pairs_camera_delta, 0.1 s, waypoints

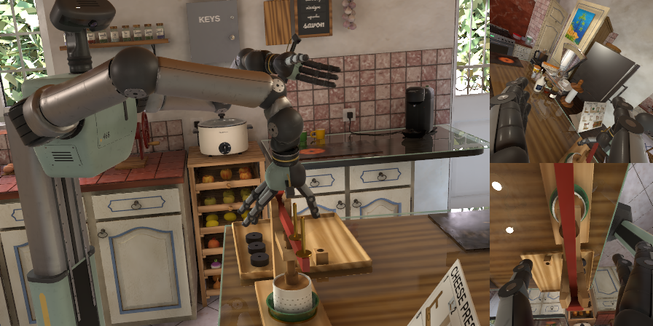R 96 123 1166, 4 88 48, -99 9 -8, 126, tips 0 -73 146, 23 97 134, 0 73 147, -23 102 130. L 203 -261 1354, 70 20 -68, -65 -21 -73, 126, tips 0 76 145, 23 -74 147, 0 -74 147, -23 -74 147. Base. Camera 675, -7 -96 -26

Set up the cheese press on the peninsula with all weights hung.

R: position x=-1 y=-10 z=-3 rotation rx=+0.0 ry=+0.1 rz=-0.1 grip=-2 thumb thumb_x=+0 thumb_y=+2 thumb_z=+1 index index_x=+0 index_y=+4 index_z=-4 middle middle_x=+0 middle_y=-6 middle_z=+2 ring ring_x=+0 ring_y=-1 ring_z=+1 | L: position x=+0 y=+0 z=+0 rotation rx=-0.1 ry=+0.0 rz=+0.1 | base forward=+0 left=-1 turn_left=+0.0
